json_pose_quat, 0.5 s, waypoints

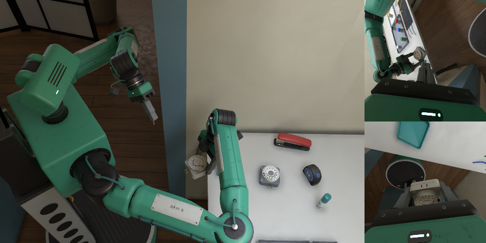R 424 -293 124, -39 -7 -92, -15 -98 14, 74. L 335 -109 278, 5 -70 -71, -17 69 -70, 1. Camera 32 -734 1214, 33 48 -82, 82 -57 -1
{"right": {"position": [0.424, -0.293, 0.124], "rotation": [0.054, 0.975, -0.088, -0.196], "gripper": 0.074}, "left": {"position": [0.335, -0.109, 0.278], "rotation": [0.010, 0.087, -0.920, 0.381], "gripper": 0.001}}

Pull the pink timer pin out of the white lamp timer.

{"right": {"position": [0.469, -0.398, 0.081], "rotation": [0.058, 0.958, 0.208, -0.188], "gripper": 0.064}, "left": {"position": [0.343, -0.155, 0.254], "rotation": [0.092, 0.337, -0.813, 0.466], "gripper": 0.000}}
